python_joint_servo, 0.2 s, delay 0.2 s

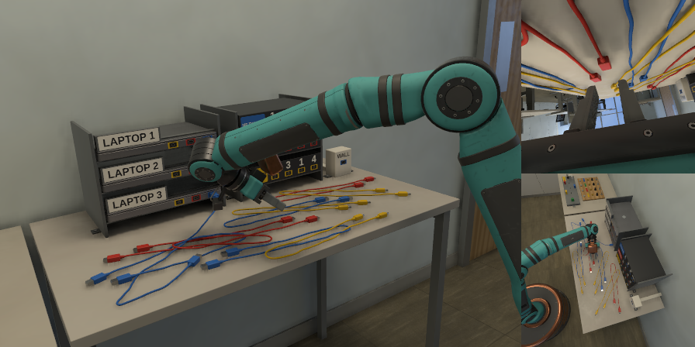R joints -42 20 91 -36 104 134, 643 345 57, 0 -77 -64, 100 0 0, 28. Camera -329 789 471, 88 -37 -30, -40 -92 -5
arm.servo_j([-0.726, 0.353, 1.591, -0.635, 1.811, 2.340])
arm.gripper.move(0.028)

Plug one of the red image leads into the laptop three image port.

arm.servo_j([-0.719, 0.347, 1.641, -0.654, 1.766, 2.351])
